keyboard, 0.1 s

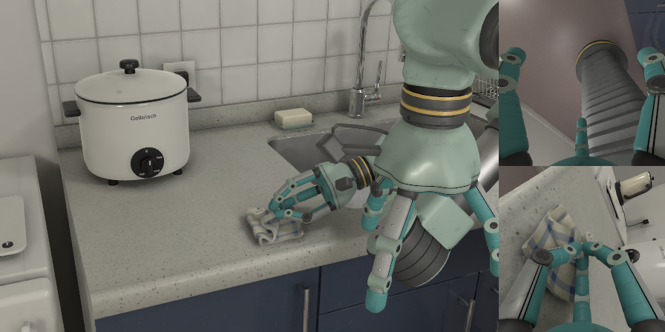R 52 510 932, -92 34 -21, -37 -50 79, 1, tips 0 -8 147, 6 4 148, -8 6 147. L 165 323 487, 0 100 0, -37 0 93, 142, tips 0 82 147, 71 -41 147, -71 -41 147. Camera 1398, 0 41 91, 100 0 0

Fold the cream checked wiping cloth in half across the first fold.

R> x1 thumb 0 -17 8 index 19 11 14 middle -18 10 13
